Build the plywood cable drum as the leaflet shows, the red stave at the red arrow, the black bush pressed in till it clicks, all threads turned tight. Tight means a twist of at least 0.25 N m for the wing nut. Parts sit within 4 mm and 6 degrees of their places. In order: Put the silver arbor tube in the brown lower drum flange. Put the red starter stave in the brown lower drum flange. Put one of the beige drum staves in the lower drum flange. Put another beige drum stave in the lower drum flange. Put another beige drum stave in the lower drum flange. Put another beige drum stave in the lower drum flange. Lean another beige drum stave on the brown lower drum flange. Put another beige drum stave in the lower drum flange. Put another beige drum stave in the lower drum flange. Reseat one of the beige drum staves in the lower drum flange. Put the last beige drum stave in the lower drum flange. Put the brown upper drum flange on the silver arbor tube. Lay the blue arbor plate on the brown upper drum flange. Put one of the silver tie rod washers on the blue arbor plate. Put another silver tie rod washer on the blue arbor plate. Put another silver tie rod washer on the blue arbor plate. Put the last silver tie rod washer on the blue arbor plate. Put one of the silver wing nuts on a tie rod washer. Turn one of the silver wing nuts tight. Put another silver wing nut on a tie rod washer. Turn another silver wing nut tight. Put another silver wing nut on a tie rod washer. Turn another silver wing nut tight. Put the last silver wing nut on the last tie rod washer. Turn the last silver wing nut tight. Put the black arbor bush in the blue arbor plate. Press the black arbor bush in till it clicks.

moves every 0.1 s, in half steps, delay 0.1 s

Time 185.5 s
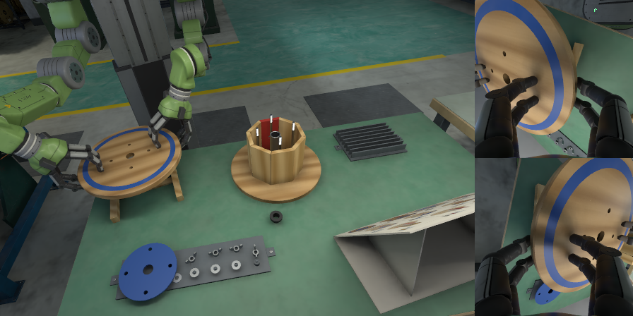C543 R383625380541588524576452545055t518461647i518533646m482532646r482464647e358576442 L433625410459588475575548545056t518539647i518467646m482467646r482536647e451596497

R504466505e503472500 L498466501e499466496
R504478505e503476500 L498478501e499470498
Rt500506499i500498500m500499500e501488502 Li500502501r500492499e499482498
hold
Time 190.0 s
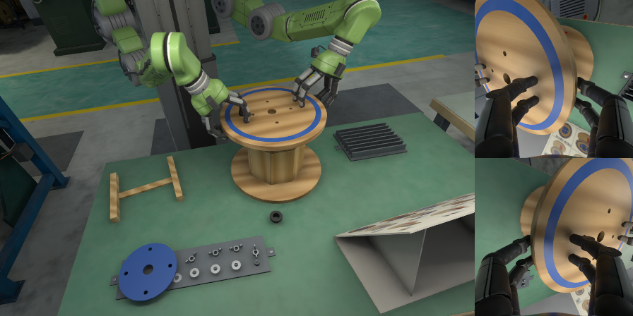C543 R490607399544588516583453530056t519461647i518533646m482532646r482463647e420582447 L544608419454587483582549530055t518539646i518467646m482467646r482536647e519568484

hold
hold
hold
hold
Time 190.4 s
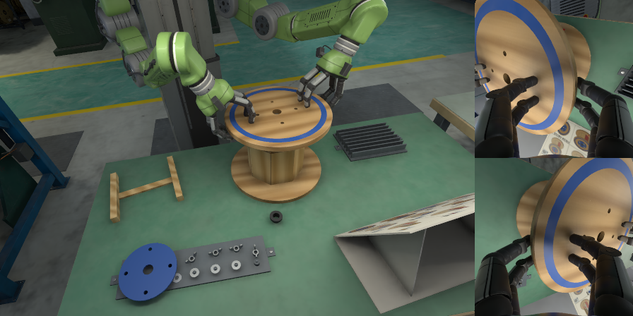C543 R490606399545588516583453530056t519461647i518533646m482532646r482463647e420582446 L544607419455588483582548530055t518539646i518467646m482467646r482536647e519568483

hold
R507498500500500503500
hold
hold
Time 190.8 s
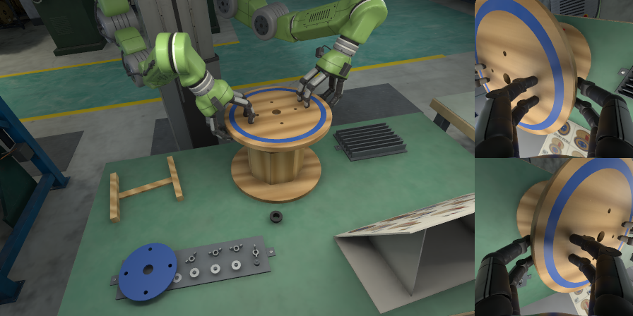C543 R491607398544588516583453530056t519461647i518533646m482532646r482464647e421582446 L545608419455587483582548530055t518539646i518467646m482467646r482536647e520568483

Rt500507499m500498500r500508499
Ri500497500
R500500503 L493502500
R501512502 L494514499
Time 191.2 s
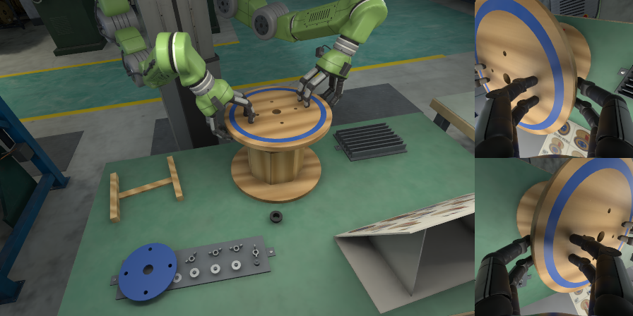C543 R490607399545588516583453530056t519461647i518533646m482532646r482464647e420582446 L545607419455588483582548530055t518539646i518467646m482467646r482536647e520569483

R501520502 L494520499e496510501
R500520503 L494520502e494506502
R498512504 L494514502e494502502
R498504504 Le497502500
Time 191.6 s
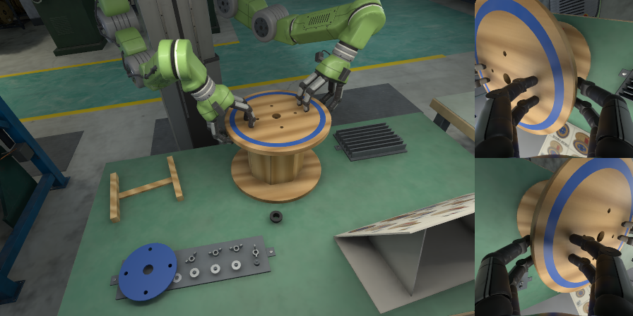C543 R490611399544588517583453530056t519461647i518532646m482532646r482463647e420584447 L545612419454587483582549530055t518539646i518467646m482467646r482536647e519570484

hold
hold
L494496499
hold
hold
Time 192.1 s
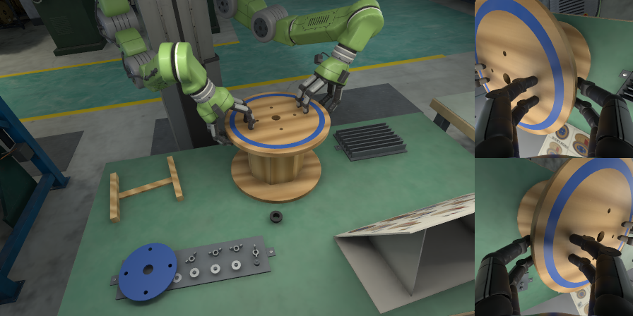C543 R490612399544588516583453530056t519461647i518532646m482532646r482464647e420584447 L545613419455587483582548530055t518539646i518467646m482467646r482536647e519570484

hold
R499506506 L494504502t500492499i500503500m500503500r500492498
R499516506500500500500 L493514500502500496500
R498520504 L493518500
R500518503 L494518499
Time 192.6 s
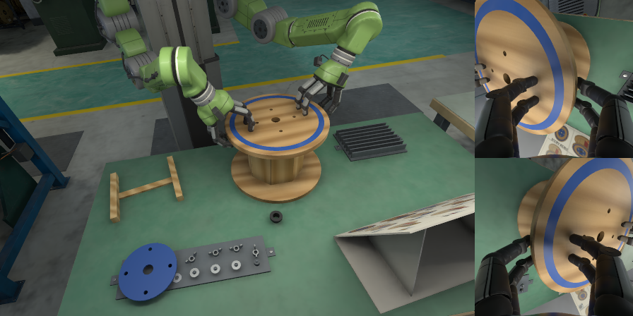C543 R490615399545588517582452530055t519461647i518532646m482532646r482463647e419585448 L544615419455588484582548530055t518539646i518467646m482467646r482536646e519572484

hold
hold
R501496504i501498499m501499500 L496496501
hold
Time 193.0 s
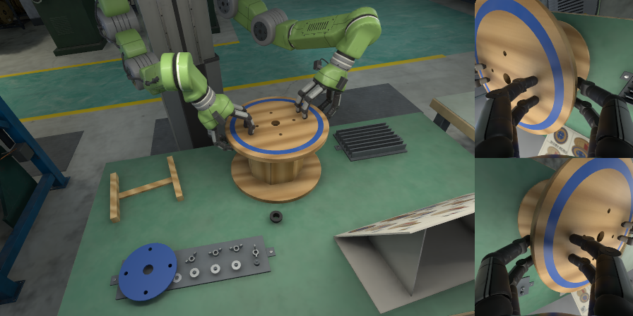C543 R490617399545588517583452530055t519461647i518532646m482532646r482463647e418586449 L544617419455588484582548530055t518539646i518467646m482467646r482536646e519573484

R500498503 L494500499
R501510502 L494510499
R501522502 L494522499
R501524502i501498500m501498500r501509498 L494526499
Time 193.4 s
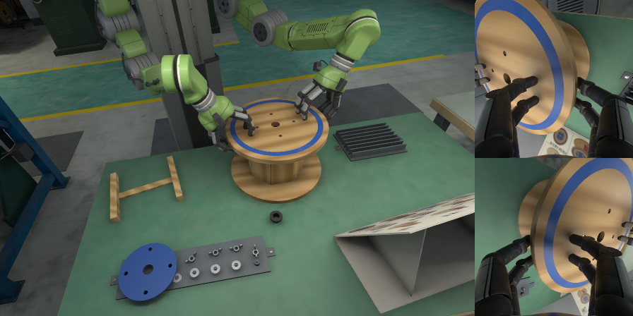C543 R490620399545588517583452530055t519461647i518532646m482532646r482463647e418587449 L544620419455588484582548530055t518539646i518467646m482467646r482536646e518574484

R500522503t500508499i501498500m501497500r501509498 L494524499
R501518502i501497500m501497500r501510498 L496520501
R501522502500500503500m501497500r501508498 L496520501m500504500r500490498
R501508502t500506500i501499501m501498501r501507499 L496508498
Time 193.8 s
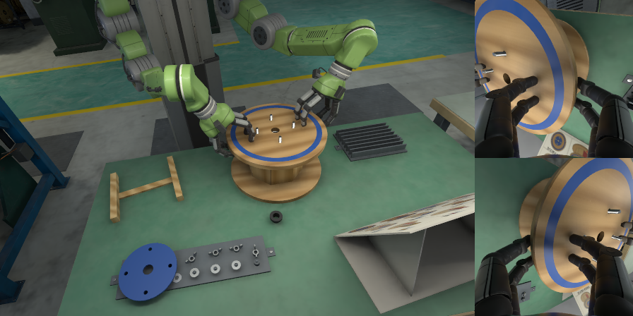C543 R490625399545588517582452530055t519462647i518532646m482532646r482464646e418588450 L544625419455588484582548530055t518539646i518467646m482467646r482536646e518577484

Rm501499500r501506499
Rt500506499i501500500 Lr500491499
Rt500505499i501500500m501500500r501505499
R501498502i501501500
Lm500503500r500492499
Rt500504499i501500500r500504499 Lt500494499i500502500m500502500r500494499
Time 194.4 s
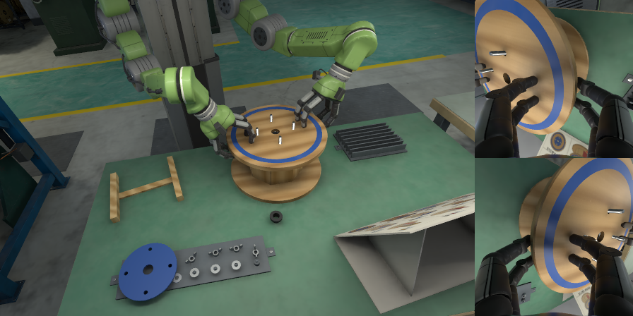C543 R490625399545588517582452530056t519461647i518533646m482532645r482464646e418588450 L544625419455588483583548530056t518539646i518467646m482467646r482536647e518577484

Rt500502500r500502500 Lt500498500i500501500m500501500r500498500
Rt500499500r500499500 Lt500501500i500499500m500499500r500501500
Rt500499500i500501500m500502500r500499500 Lt500501500r500501500
Rt500499500i500502500m500503500r500499500 Lt500502500i500497500m500497500r500502500
Rt500498500i500503500m500504500r500498500 Lt500502500i500497500m500497500r500502500
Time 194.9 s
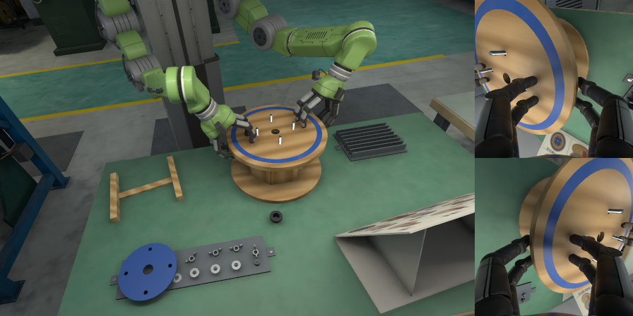C543 R490625399545588517583452530058t519459647i518533646m482534646r482461647e418588450 L544625419456588484583547530059t518541647i518466646m482466646r482538647e518577484

Rt500495500i500508500m500508500r500494500 Lt500505500i500492500m500491500r500506500
Rt500495500i500509501m500508501r500494500 L497498502t500505500i500492501m500491501
Rt500497500i500508501m500507501 Lt500502500
Rt500501500r500499500 Lt500499500
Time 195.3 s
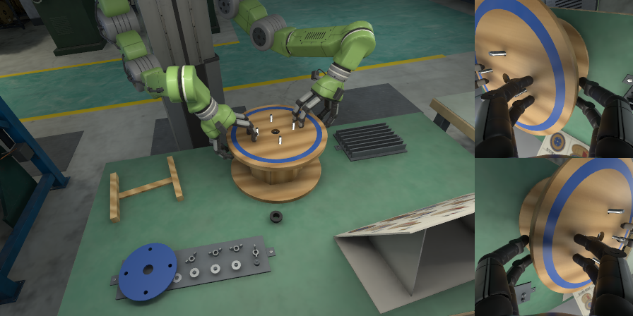C543 R490625399544588517583453530072t519454647i518542647m482542646r482456647e418588450 L544625419456588484583547530072t518546647i518458647m482457647r482543647e518577484

R496500501t500502500 L501498502t500498500m500499500
R484498495 L514498505i500499500
R470496490 L526496511
R466494488498500504500 L530494513500500497500
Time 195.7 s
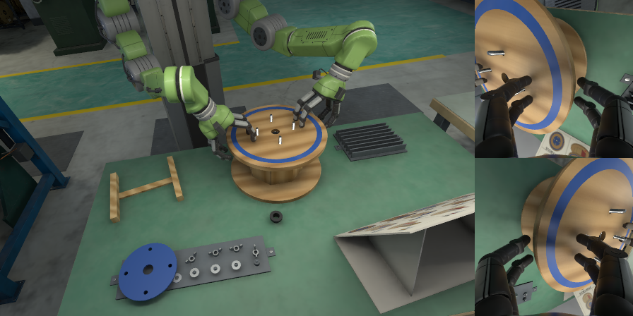C543 R487624398544588517583453530072t519455647i518544647m482543647r482456647e417588450 L547625420456588484583547530071t518544647i518457647m482456647r482544647e519577484

R471490492496500511500 L523492510504500492500
R483482498491500527500 L514486505509500478500
R494474499484500542500 L502480503513502465500
R504464502482500549500 L496476501518502454500
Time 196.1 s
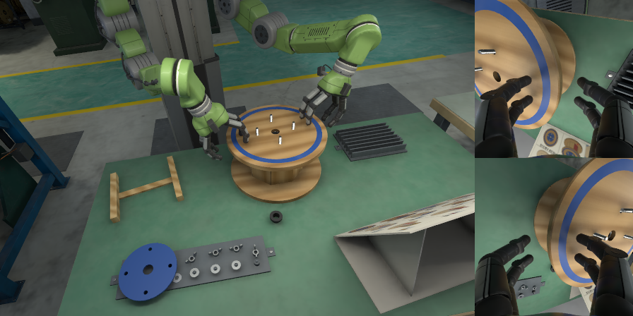C543 R483621397528595510590470532072t519456647i518544647m482544647r482456647e420584448 L551623421469594489589533532071t518544647i518456647m482456647r482544647e518575484

R509460506481500547500 L490474497519500453500
R509462506485500536500 L489476498515500461500
R509468506493500523500 L489478498511500472500
R505480504496500511500 L494486499506500485500
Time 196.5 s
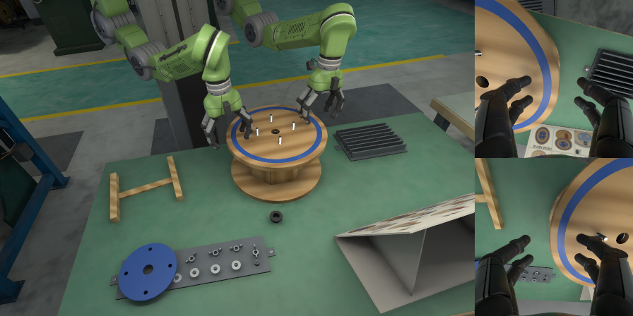C543 R484614397502600501594498534072t519456647i518544647m482544647r482456647e428575445 L550618421497600500594503534071t518544647i518456647m482456647r482544647e511574484

R502490503e506484498 L497492500
R498496501500500500500e500488500 Le502498499
hold
hold
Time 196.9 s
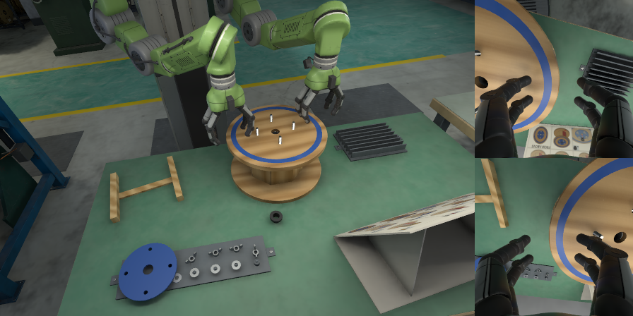C543 R484613397500600500594500534072t519456647i518544647m482544647r482456647e428573446 L550617421499600501594500534071t518544647i518456647m482456647r482544647e511573484

R498498501
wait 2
L497498500
R497500500
L496498501
hold
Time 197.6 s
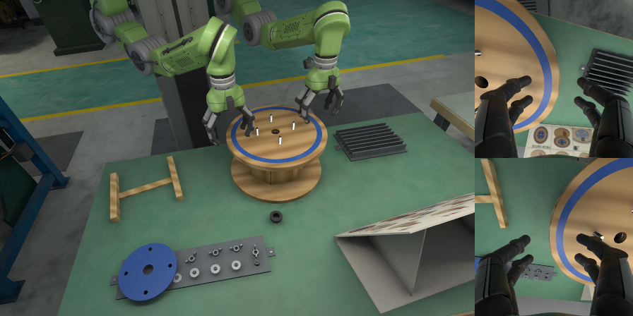C543 R484613397500600500594500534072t519456647i518544647m482544647r482456647e428573445 L550617421499600501594500534071t518544647i518456647m482456647r482544647e511573484

hold
hold
B503502500
B511507500
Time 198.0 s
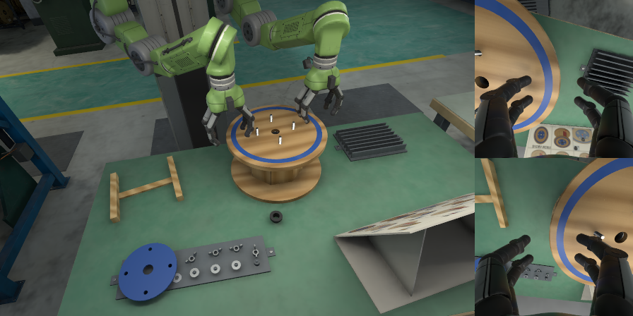C543 R484613397500600500594500534072t519456647i518544647m482544647r482456647e428573445 L549617421499600501594500534071t518544647i518456647m482456647r482544647e511573484

B522514500
B534521500
B543527500
B548531499
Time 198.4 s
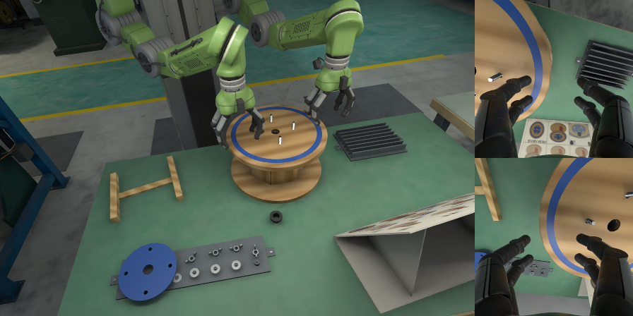C543 R496613389501600500594499534072t519456647i518544647m482544647r482456647e441573437 L561616413500600500594500534071t518544647i518456647m482456647r482544647e524573475

B550532499
B549531500
B544528500
B536523500
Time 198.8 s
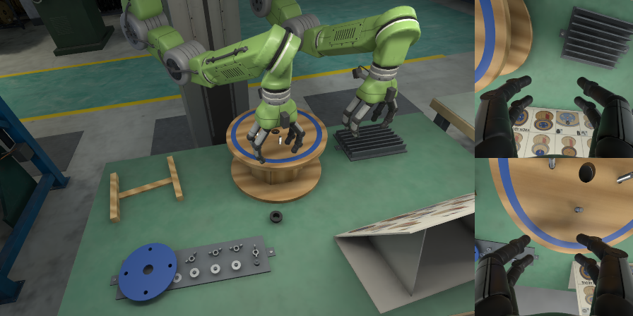C543 R518614375500600500594500534072t519456647i518544647m482544647r482456647e461573424 L584618399499600501594501534071t518544647i518456647m482456647r482544647e544573463

B526517500
B515509500
hold
hold
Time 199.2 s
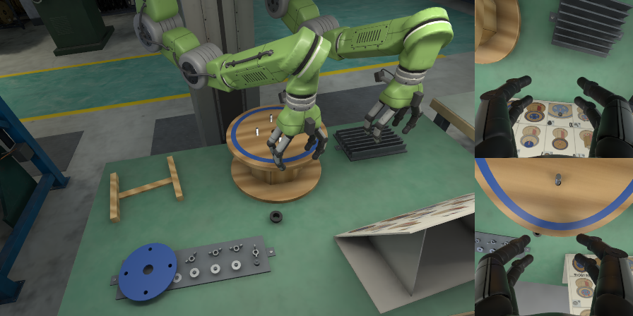C543 R525613371500600500594500534072t519456647i518544647m482544647r482456647e468573420 L591618394499600501594501534071t518544647i518456647m482456647r482544647e551573458

R492496503
hold
hold
hold
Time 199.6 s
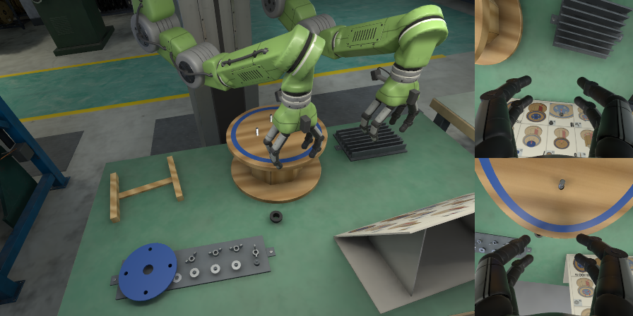C543 R524613371500600500594500534072t519456647i518544647m482544647r482456647e469573420 L589617395499600501594500534071t518544647i518456647m482456647r482544647e551573458

hold
hold
hold
hold
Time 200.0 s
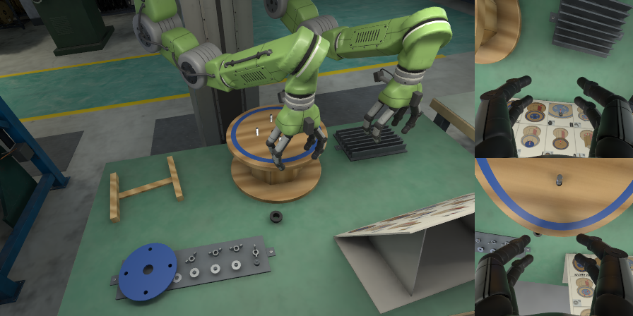C543 R525613371500600500594500534072t519456647i518544647m482544647r482456647e469573420 L590617394499600501594501534071t518544647i518456647m482456647r482544647e551573458

R481502492500502500500t500497500i500503500m500503500r500497500 L507494512t500497500i500503500m500503500r500497500
R463508478t500492500i500509500m500509500r500492500 L521490524t500495500i500505500m500505500r500495500
R441514465500504500500t500487500i500514500m500514500r500486500 L535486539t500495500
R422518456500506500500t500484500i500517500m500517500r500483500 L542482549t500495500i500505500m500505500r500495500
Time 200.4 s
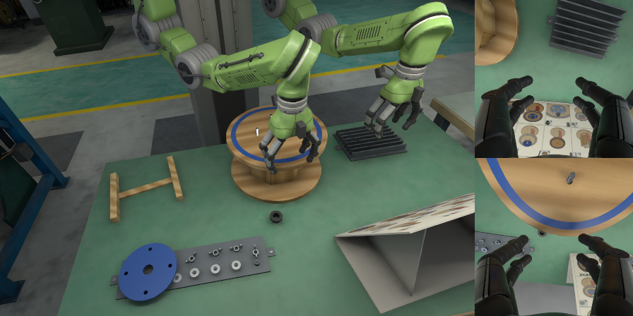C543 R518615367500600500595500532088t519448647i518552647m482552647r482448647e465574420 L594616399499600501594501534063t518540647i518460647m482460647r482540647e551572460

R404524450500508500500t500485500i500518500m500518500r500482500 L540480550i500506499m500506499r500494499
R393528445498508501500t500484500i500517500m500517500r500483500 L536482548t500485498i500521496m500521496r500479496
R387532443498508501500 L531486537t500496499i500505499m500505499r500495499
R387536443498508501500 L522490526t500502500i500496501m500496501r500504501
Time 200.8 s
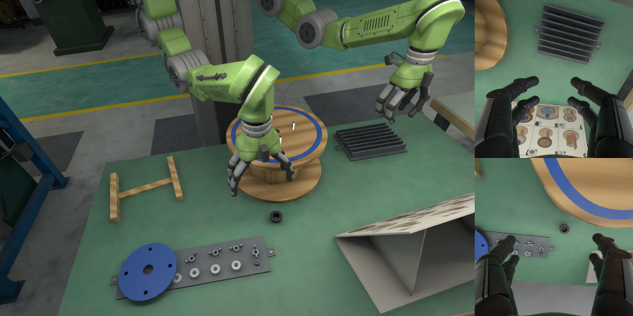C543 R496620356501600500596499527126t519427647i518574647m482573647r482426647e458577420 L602612408499600500594501534039t518529646i518474645m482474645r482526645e553570463

R387540443498506501500 L514494515t500507501i500490502
R388538445498506501500 L506496508
R388538445500506503500 L501498504
R388538445500506503500e481502472
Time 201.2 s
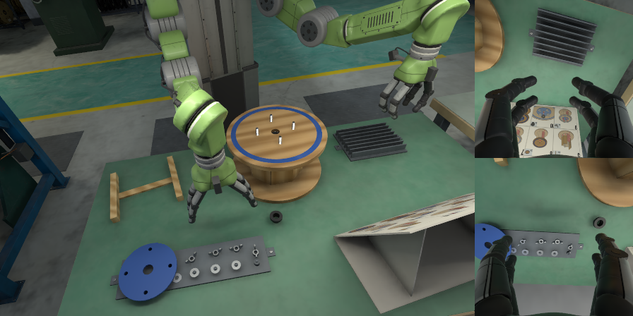C543 R473629344501600501597499522126t519426647i518574647m482574647r482426647e454580417 L604611410499600501594501534055t518536647i518465647m482464647r482535647e553569463

R386538446498506501500e479500466
R388536445498506501500e478500461 L498498501
R391536445498506501500
R397534447497506502500
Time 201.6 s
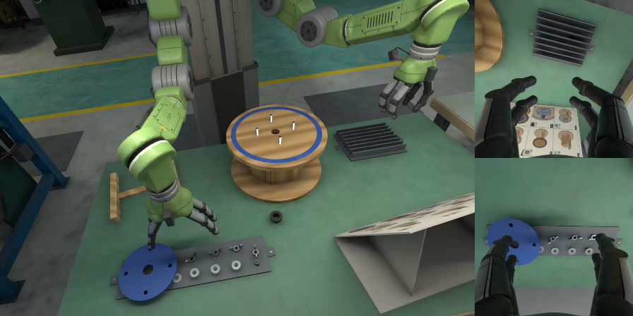C543 R449637332501600501598498518126t519426647i518574647m482574647r482426647e449580408 L604611410499600501594500534055t518536647i518464647m482464647r482536647e553569463

R409530456497506502500
R424524462
R443518471498504501500
R460512480
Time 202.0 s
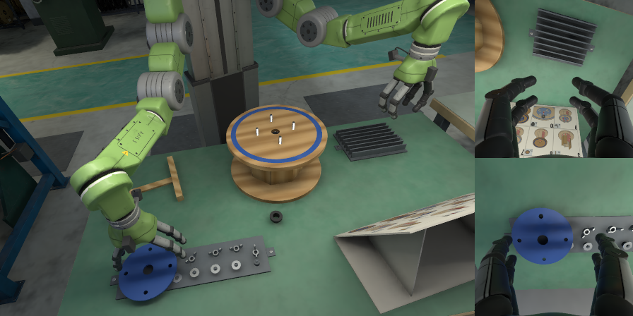C543 R433643324501600501599499515126t519426647i518574647m482574647r482426647e443579400 L604611410499600501594500534055t518536647i518464647m482464647r482536647e553569463

R477506490
R489500496
hold
hold
